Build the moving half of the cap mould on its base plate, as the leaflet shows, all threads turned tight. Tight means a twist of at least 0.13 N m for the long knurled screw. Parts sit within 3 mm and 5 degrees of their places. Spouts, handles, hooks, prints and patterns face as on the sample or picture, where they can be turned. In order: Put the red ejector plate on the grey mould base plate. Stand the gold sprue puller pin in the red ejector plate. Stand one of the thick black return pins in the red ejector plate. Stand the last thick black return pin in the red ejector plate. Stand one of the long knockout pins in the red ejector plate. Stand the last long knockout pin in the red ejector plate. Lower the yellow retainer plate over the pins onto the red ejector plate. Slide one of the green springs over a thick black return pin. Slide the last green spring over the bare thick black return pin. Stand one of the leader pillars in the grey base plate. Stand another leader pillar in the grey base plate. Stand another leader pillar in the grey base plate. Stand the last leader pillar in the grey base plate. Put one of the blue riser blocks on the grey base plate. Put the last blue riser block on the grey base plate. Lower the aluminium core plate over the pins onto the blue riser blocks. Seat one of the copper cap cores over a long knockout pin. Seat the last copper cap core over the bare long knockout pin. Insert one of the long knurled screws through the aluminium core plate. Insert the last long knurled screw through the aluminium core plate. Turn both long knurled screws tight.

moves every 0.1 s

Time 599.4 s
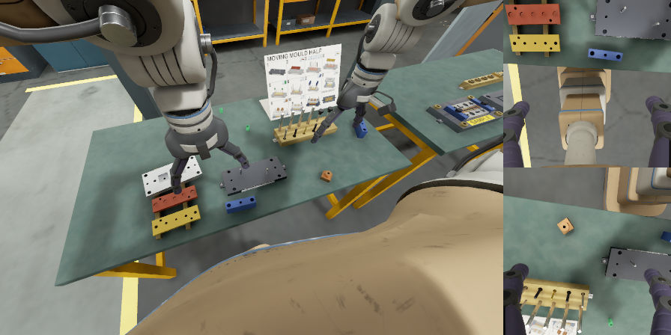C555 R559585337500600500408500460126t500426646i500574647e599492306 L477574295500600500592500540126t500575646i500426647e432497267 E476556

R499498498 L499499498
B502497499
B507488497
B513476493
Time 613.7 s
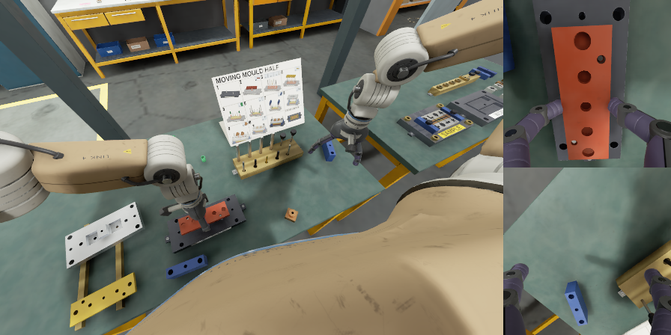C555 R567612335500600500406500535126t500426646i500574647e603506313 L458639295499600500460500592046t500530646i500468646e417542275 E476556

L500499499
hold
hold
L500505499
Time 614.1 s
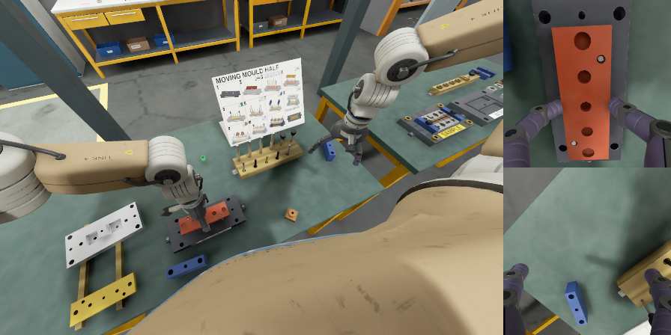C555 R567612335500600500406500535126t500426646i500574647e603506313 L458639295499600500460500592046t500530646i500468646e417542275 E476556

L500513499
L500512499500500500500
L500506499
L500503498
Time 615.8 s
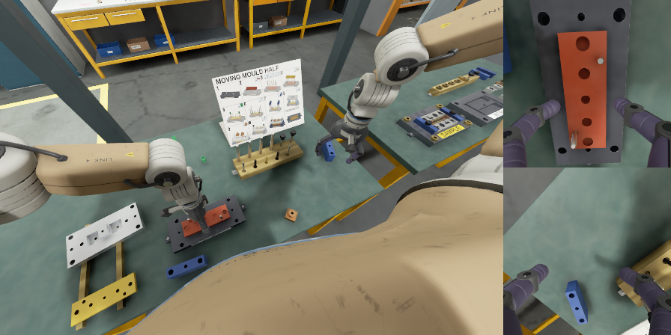C555 R567612335500600500406500535077t500449646i500543647e602506313 L457640294499600500460500592060t500538646i500462646e416542274 E476556

Rt500508500i500488500 L469478485
Rt500508500i500488500 L459479480
Rt500508500i500488500 L454481476
Rt500510500i500487500 L453483475
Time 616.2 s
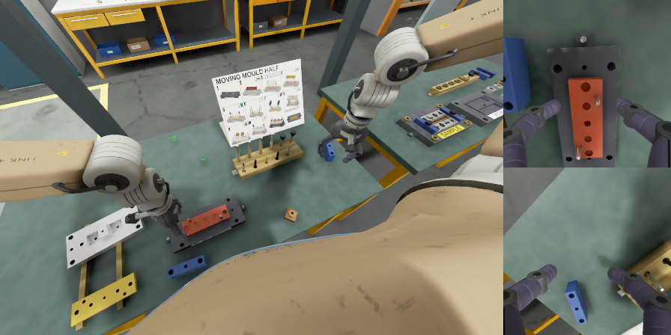C555 R567612335500600500406500535054t500459646i500529647e603506313 L440631287499600500460499592059t500538646i500462646e398535268 E476556

Rt500512500i500488500 L453484474
Rt500512500i500494500 L453485473
Rt500512500i500495500 L454486473e462484464
Rt500513500 L453486473e464485459
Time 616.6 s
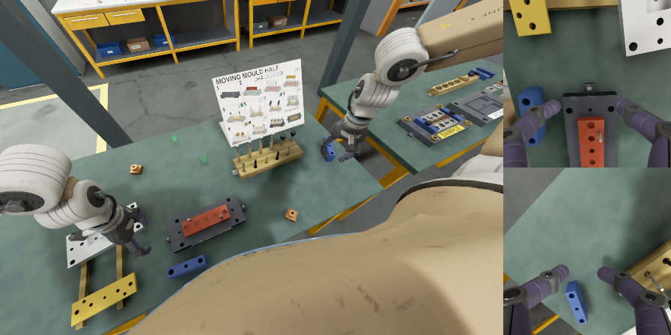C555 R567611336500600500406500535029t500473646i500519647e603506313 L420624276499600500460499592059t500538646i500462646e379529254 E476556

Rt500508497i500486495 L453486472
Rt500504500i500499500 L454487472
Rt500502500 L454486473
L454486473500500500500
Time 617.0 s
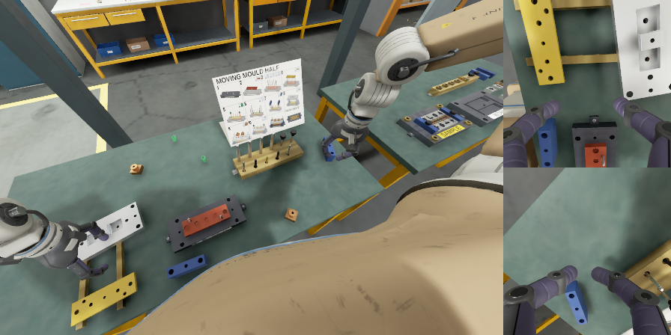C555 R567611336500600500406500535016t500481646i500514646e603506313 L399618265500600500460499592059t500538646i500462646e365525232 E476556

L455486473
Ri500501500 L457486475
L463488479
L470490483
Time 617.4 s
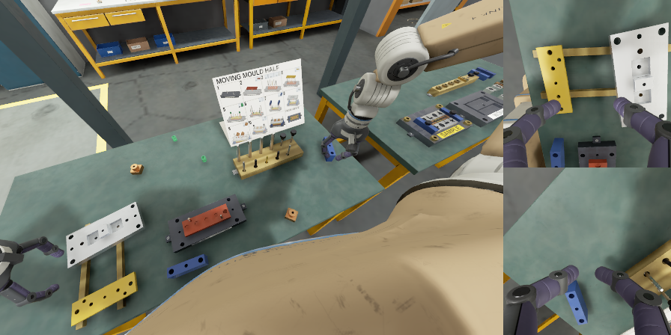C555 R567611336500600500406500535017t500482646i500517647e603506313 L381613255500600501460500592059t500538646i500462646e360525210 E476556

L479494488
L486497492
L493499495
hold
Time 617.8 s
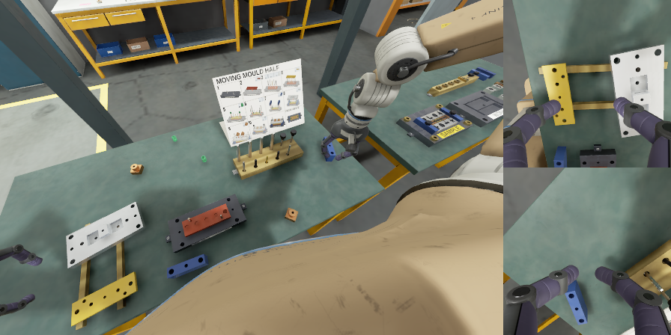C555 R567611336501600500406500535017t500482646i500517647e603506313 L374612251500600500460500592059t500538646i500462646e360526203 E476556

hold
hold
hold
B500501501
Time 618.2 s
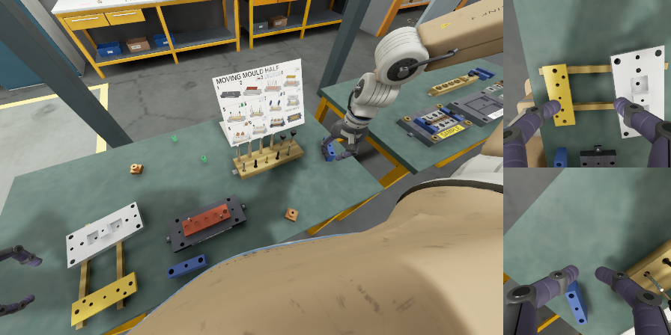C555 R567611336501600500406500535017t500482646i500517647e603506313 L374612251499600500460500592059t500538646i500462646e360526203 E476556

B501508511
B502522528
B502533543
B501538549
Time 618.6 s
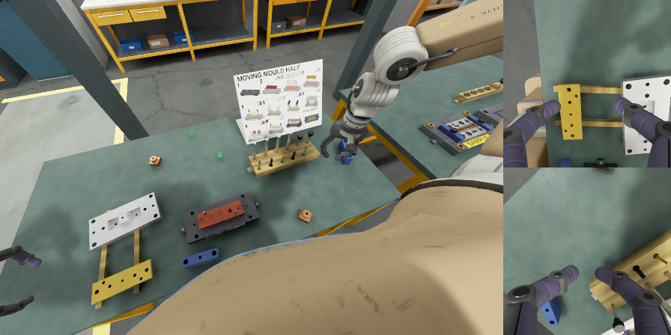C555 R566611335500600500406500535017t500482646i500517647e605506311 L373612251499600500460500592059t500538646i500462646e360527206 E476556

B502537547
L502497499 B502527534
L505496501500500500500 B501512516
hold
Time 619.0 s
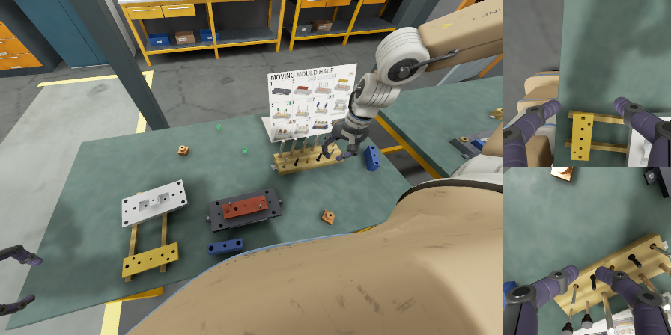C555 R569611336501600500406501535017t500483646i500517647e606507314 L375612252500600500460500592059t500538646i500462646e362526204 E476556

hold
hold
hold
hold
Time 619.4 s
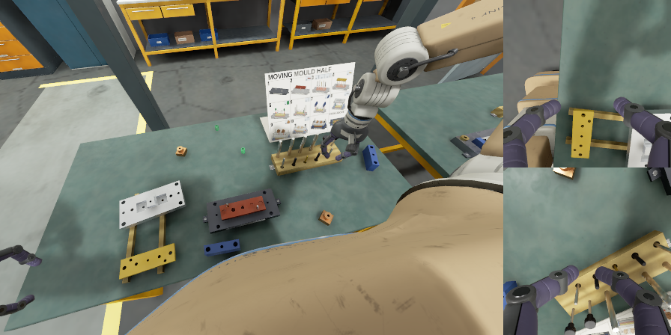C555 R567611336501600500406500535017t500483646i500517647e603506313 L374612251500600500460500592059t500538646i500462646e360526203 E476556

hold
hold
hold
R511500496
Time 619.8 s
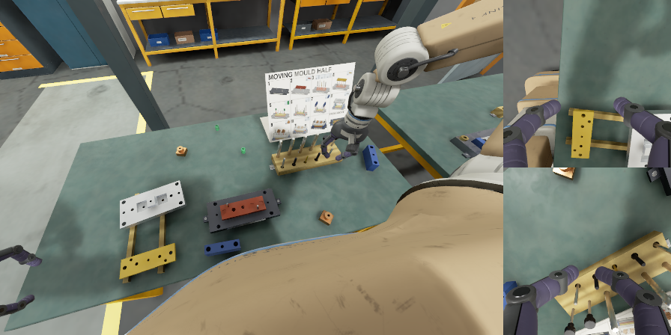C555 R568611336501600500406500535017t500483646i500517647e603506313 L374612251500600500460500592059t500538646i500462646e360526203 E476556

R521501493
R534504489
R544507486
R546509485e534520468
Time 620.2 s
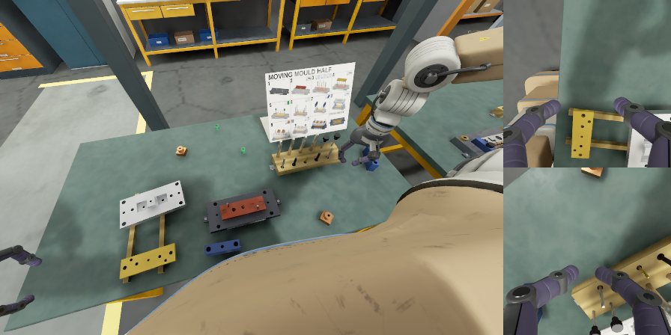C555 R583614331499600500406499535017t500483646i500517647e616513303 L374612251500600500460500592059t500538646i500462646e360527203 E476556

R544509485e519501473
R544509485e509484477
R546508484
R542507485
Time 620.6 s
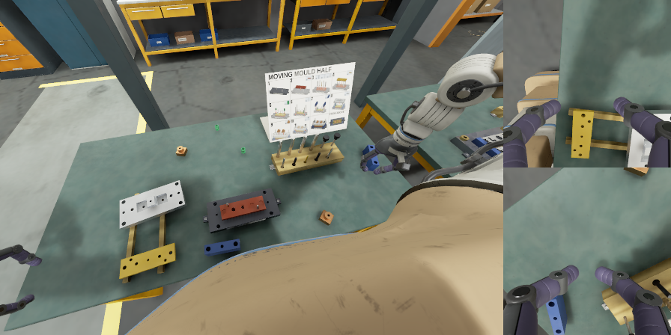C555 R602618325500600500406500535017t500483646i500517647e622510292 L374612251500600500460500592059t500538646i500462646e360526203 E476556

R535506487500500500500
R526505490
R517504494
R503503500
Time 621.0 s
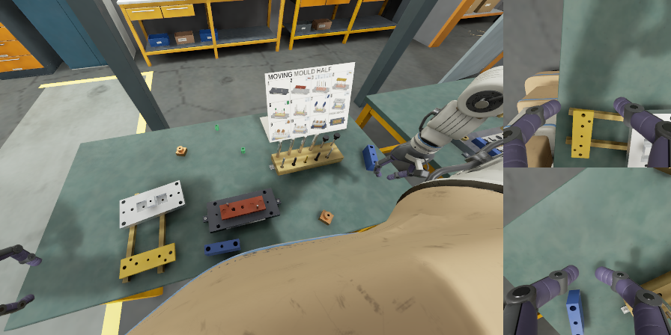C555 R611621322500600500406500534017t500483646i500517647e622507289 L374611252500600500460500592059t500538646i500462646e359526204 E476556

R489500506
R476501512
R467504517500499500500
R471504515
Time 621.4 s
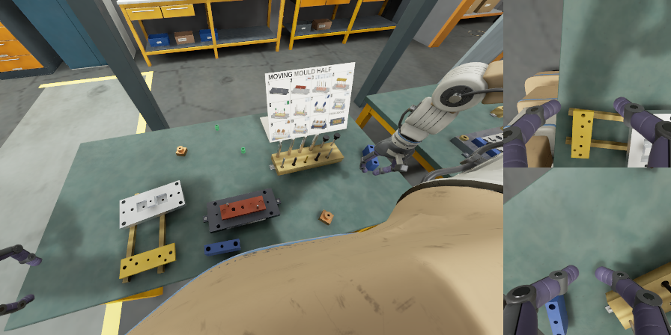C555 R600622328500600500406500534017t500483646i500517647e623514293 L374612252500600500460500592059t500538646i500462646e360526204 E476556

R483502509500499500500
R490501505
R491500504
R491500504e503526502
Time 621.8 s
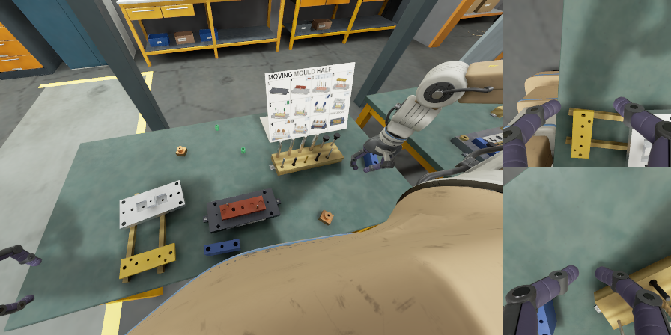C555 R596623331500600500406500533017t500483646i500517647e624523296 L374611251500600500460500592059t500538646i500462646e359526203 E476556

R491500504e504533500
R492500504
R493501503
R492501502e497525504
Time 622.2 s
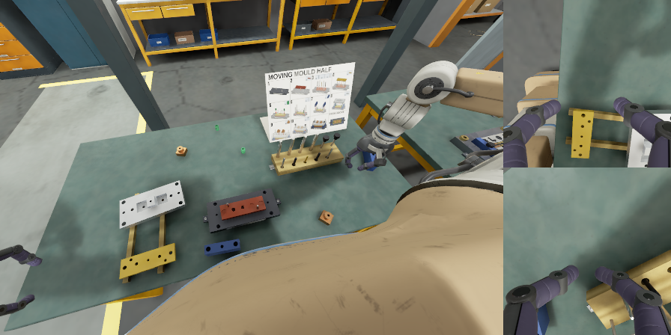C555 R592624334499600500406499533017t500483646i500517647e624537296 L374612251500600500460500592059t500538646i500462646e359526203 E476556

R489501504e494514509
R483501509500499500500e489512516
R478502512e485510521
R477501513500499500500e484508521
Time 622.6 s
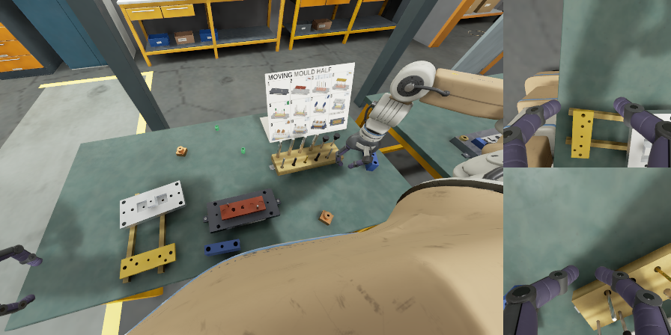C555 R584626338499600499405500532017t500483646i500517647e620542302 L374612251500600500460500592059t500538646i500462646e359526203 E476556

R473502516501499500500e479507525
R465504520501498499500e472507530
R460505522e466505533
R461505521500499500500e465502530
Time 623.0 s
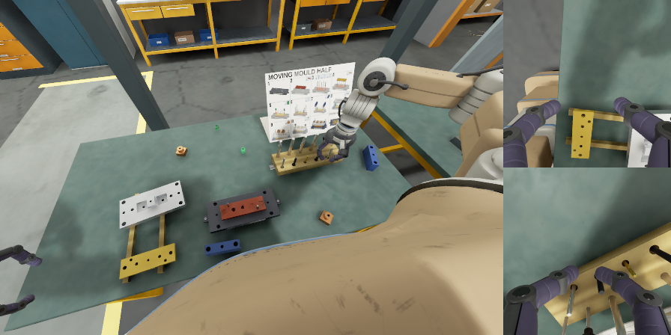C555 R569628347500600500405500530017t500483646i500517647e609545314 L374612251500600500460500592059t500538646i500462646e360526203 E476556

R465503519e467500525
R473502515501499500500e473497519
R480503511e478498514
R486503507e483499510
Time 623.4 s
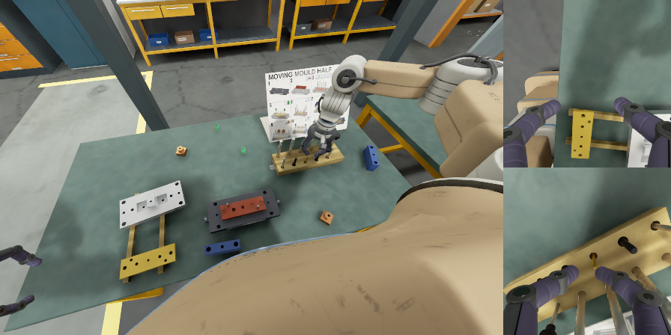C555 R558630354500600500404500529017t500483646i500517647e598544323 L374612251500600500460500592059t500538646i500462646e360527203 E476556

R492503504e488499507
hold
hold
hold
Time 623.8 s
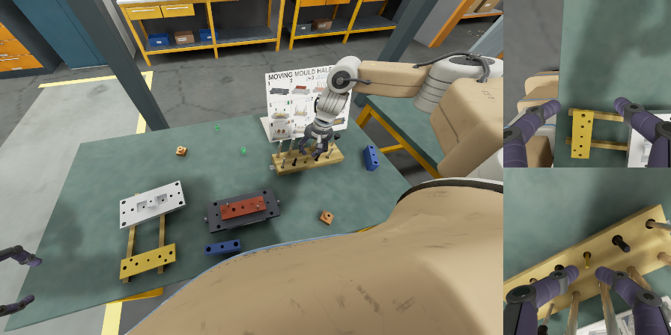C555 R557631355500600500404500529017t500483646i500517647e595543324 L374612251500600500460500592059t500538646i500462646e360527203 E476556

R501505499500499501500
R501511499e497499502
R500511499e496500502
R500508499
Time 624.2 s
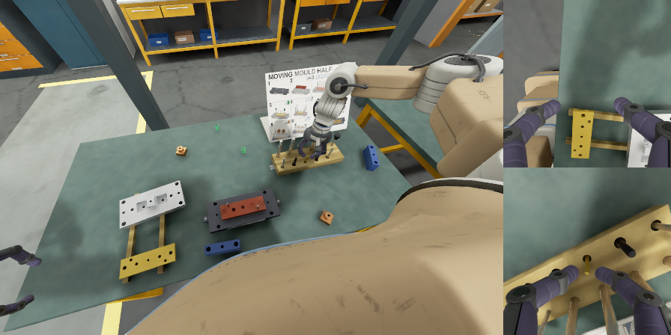C555 R557635355500600500404500528017t500483646i500517647e595543324 L374612251500600500460500592059t500538646i500462646e360526203 E476556

R501507499
R501507499
hold
R500500499
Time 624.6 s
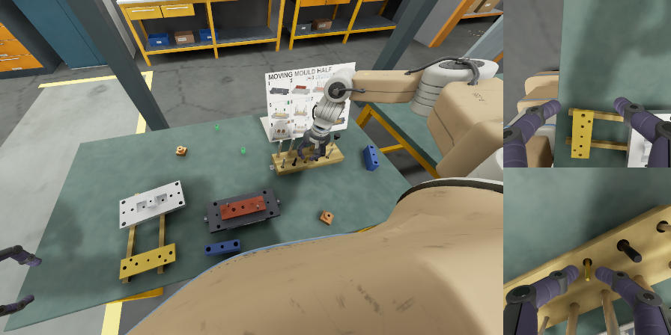C555 R557638355500600500404500528017t500483646i500517647e594545324 L374612251500600500460500592059t500538646i500462646e360526203 E476556

R500499499
hold
Rt500505500i500495500
hold
Ri500495500
Rt500505500i500494500
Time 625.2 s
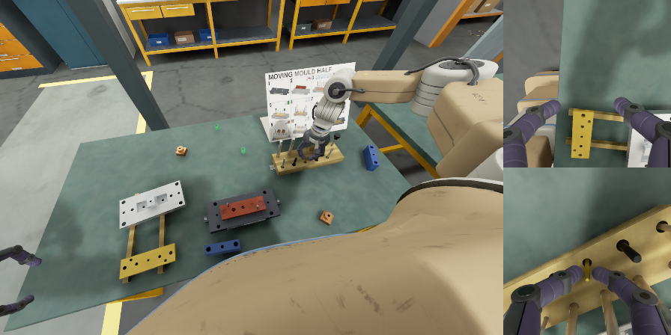C555 R557638355499600500404500528009t500487646i500513647e594545324 L374612251500600500460500592059t500538646i500462646e360526203 E476556

Rt500505500i500495500
Ri500494500
Rt500501500i500498499
Rt500503498i500493496
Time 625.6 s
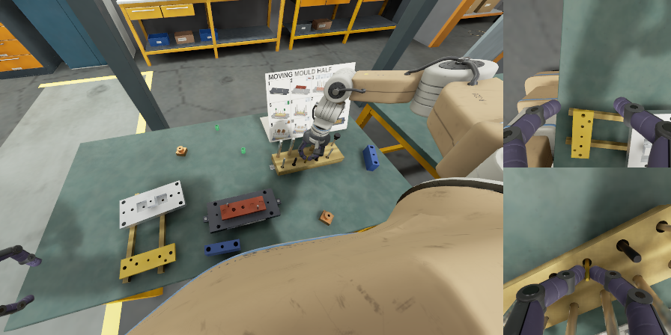C555 R557638355499600500404500528003t500490646i500509648e594545324 L374612251500600500460500592059t500538646i500462646e360526203 E476556

Rt500505497i500491495
Rt500506497i500491496
Ri500492497
R500497499t500507497i500490496
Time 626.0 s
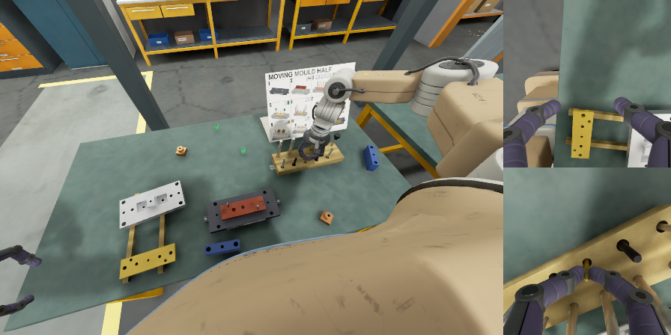C555 R557638355499600500404500528001t500490646i500508646e594545324 L374612251500600500460500592059t500538646i500462646e360526203 E476556

R500490499t500511496i500485494
R500482499t500511495i500484493
R501477498e502487501
R499477496e500483502
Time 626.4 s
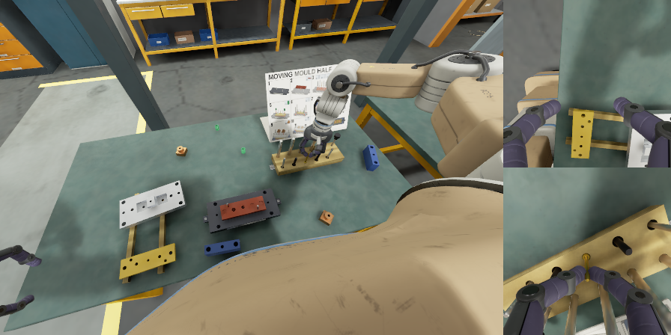C555 R557631355499600500404499528000t500491645i500508647e596542324 L374611251500600500460500592059t500538646i500462646e360526203 E476556

R488482487502498500500e497485503
R476488477503495501500e493486505
R468492470503493501500e489490506
R464493466503493502500e484495508
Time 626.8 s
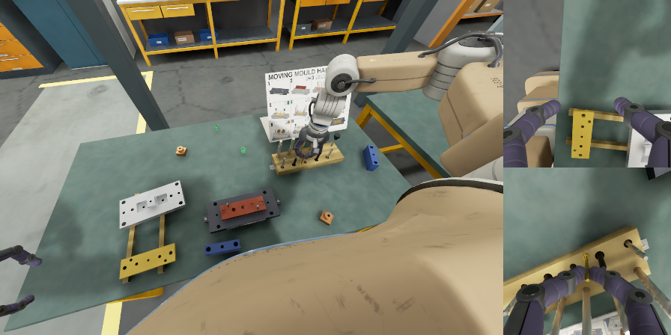C555 R547626346499600504402498522000t500491645i500508647e594536326 L374611251500600500460500592059t500538646i500462646e360526203 E476556

R462494466504493502500e478494510
R461495466504493503500e469493512
R460496466503492503500
R460496466503492503500e459496511
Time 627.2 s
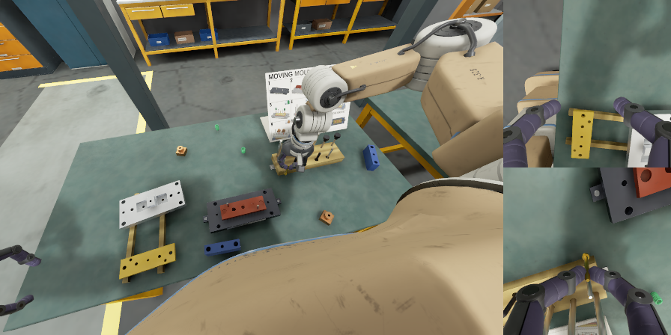C555 R530624332494599510401493510000t500491645i500508647e581533330 L374611251500600500460500592059t500538646i500462646e360526203 E476556

R461497467504493503500e452493509
R461498467504493503500e448496506
R461499466503492503500e447501502
R461499467503492503500e444496496
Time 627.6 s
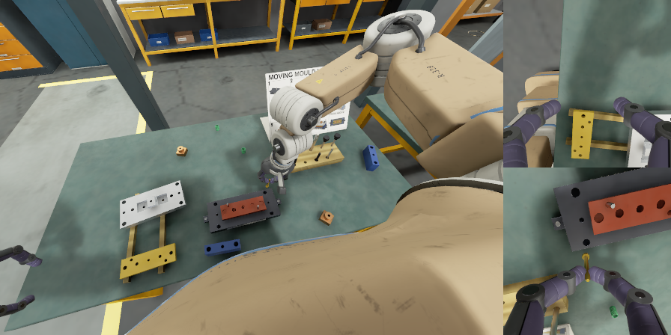C555 R512624318489598515401489498000t500491645i500508647e559532333 L374612251500600500460500592059t500538646i500462646e360527203 E476556

R464501468503493504500e445496493
R468502471503494504500e452501490
R473504475502495503500
R479506480502495502500
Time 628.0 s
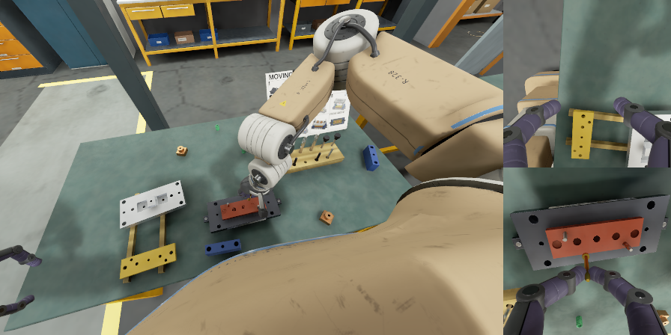C555 R497625306484597518402485489000t500491645i500508647e537532329 L374612251500600500460500592059t500538646i500462646e360526203 E476556

R489507488
R496509494500499501500
R500505498
hold
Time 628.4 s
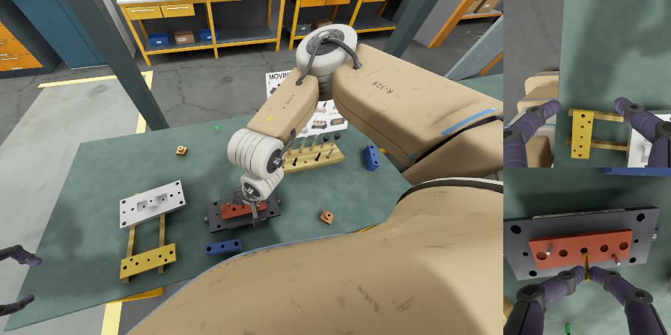C555 R493629303482597518402485486000t500491645i500508647e532535327 L374612251500600500460500592059t500538646i500462646e360526203 E476556

hold
hold
R501504499500499503500
R503509499500499504500
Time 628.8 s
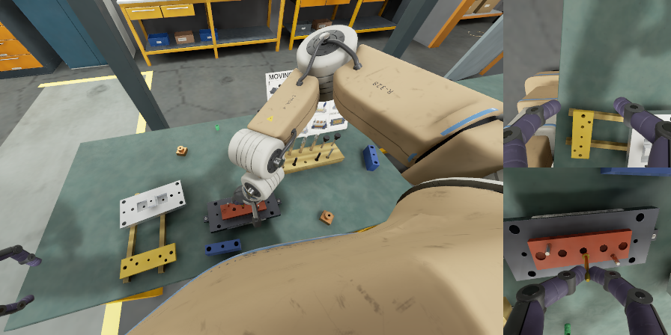C555 R493630303480596518403483485000t500491645i500508647e533536328 L374612251500600500460500592059t500538646i500462646e360526203 E476556

R504507499500499503500
R503503499
hold
R502500498
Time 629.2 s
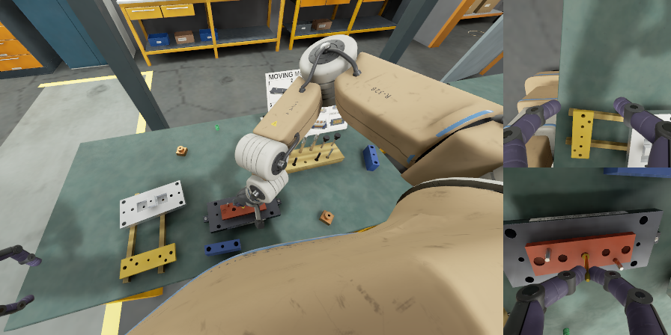C555 R493632303478596518403480484000t500491645i500508647e535539328 L374612251500600500460500592059t500538646i500462646e360526203 E476556

R502500498
R502500498500500499500
R500500502495501495500
R496499506490501491500
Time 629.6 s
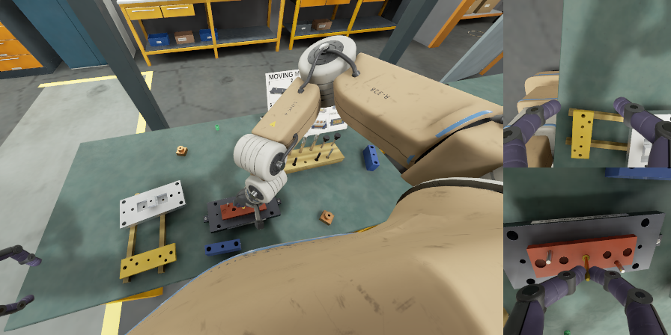C555 R493633303481597516402483485000t500491645i500508647e535539329 L374612251500600500460500592059t500538646i500462646e360526203 E476556

R494499507488500488500
R493499507488499489500
R496499504493500494500
R500499500498500498500
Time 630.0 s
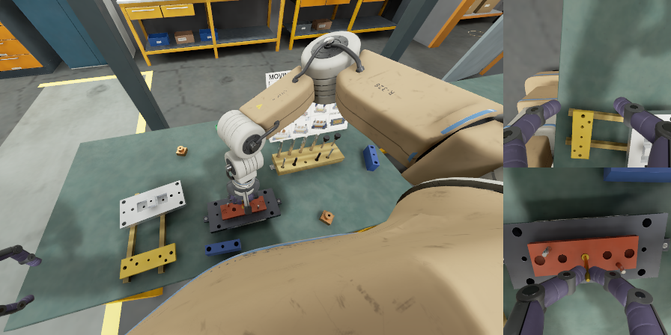C555 R491633305495600500401495487000t500491645i500508647e535538328 L374612251500600500460500592059t500538646i500462646e360526203 E476556

R502499499
hold
hold
hold
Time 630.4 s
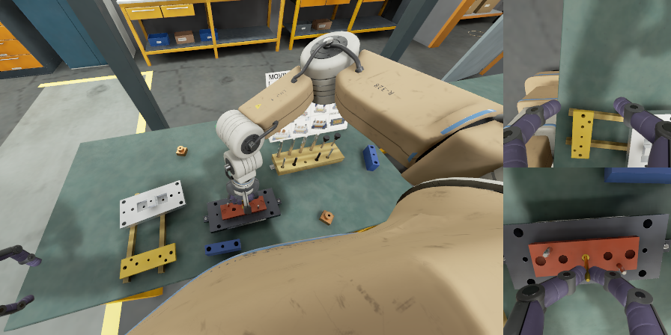C555 R491633305496600500401496487000t500491645i500508647e535538328 L374612251500600500460500592059t500538646i500462646e360526203 E476556

hold
R502499500
hold
R502499499
